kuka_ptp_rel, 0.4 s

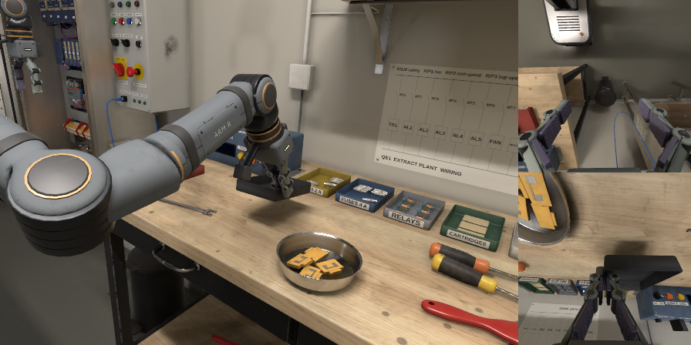R joints 16 65 96 63 -79 4, 557 -485 106, 49 -2 -87, -2 100 -3, 2. L joints -1 136 118 132 -70 21, 401 336 220, 0 0 -100, 0 100 0, 106. Torso joints 707. Camera -7 -849 382, 75 57 -34, 62 -78 5

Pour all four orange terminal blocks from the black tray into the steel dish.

R: PTP_REL {A1 -3.87, A2 -17.64, A3 6.14, A4 -23.11, A5 2.40, A6 9.53}
R: GRIP(0.0)
L: PTP_REL {A1 0.14, A2 -0.01, A3 0.15, A4 -0.04, A5 -0.01, A6 0.12}
